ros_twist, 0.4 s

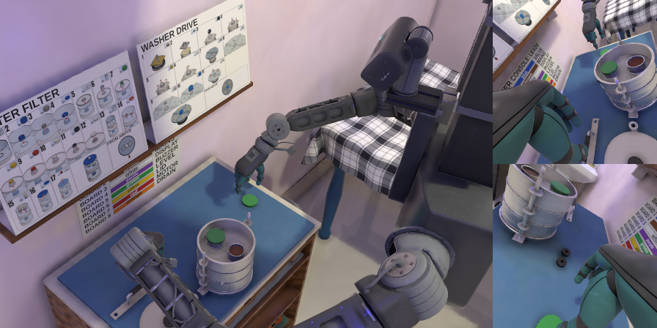R 532 -271 109, -1 0 -100, 55 84 0, 42, tips 15 8 124, 15 86 125, 6 43 74, -10 40 66. L 602 211 246, 0 0 -100, -29 96 0, 27, tips 15 -26 124, 21 -68 125, 4 -68 125, -13 -68 122. Base. Camera 156 933 1390, 23 -69 -68, -93 -37 7

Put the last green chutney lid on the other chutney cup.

right_twist: {linear: {x: -0.001, y: -0.048, z: -0.101}, angular: {x: 0.00, y: 0.00, z: 0.00}}
right_gripper: {position: 0.042}
right_thumb: {thumb_x: 0.000, thumb_y: 0.000, thumb_z: 0.000}
right_index: {index_x: 0.000, index_y: 0.000, index_z: 0.000}
right_middle: {middle_x: 0.000, middle_y: 0.000, middle_z: 0.000}
right_ring: {ring_x: 0.000, ring_y: 0.000, ring_z: 0.000}
left_twist: {linear: {x: 0.000, y: 0.000, z: 0.000}, angular: {x: 0.00, y: 0.00, z: 0.00}}
left_gripper: {position: 0.026}
left_thumb: {thumb_x: 0.000, thumb_y: 0.000, thumb_z: 0.000}
left_index: {index_x: 0.000, index_y: 0.000, index_z: 0.000}
left_middle: {middle_x: 0.000, middle_y: 0.000, middle_z: 0.000}
left_ring: {ring_x: 0.000, ring_y: 0.000, ring_z: 0.000}
cmd_vel: {linear: {x: 0.000, y: 0.000}, angular: {z: 0.000}}
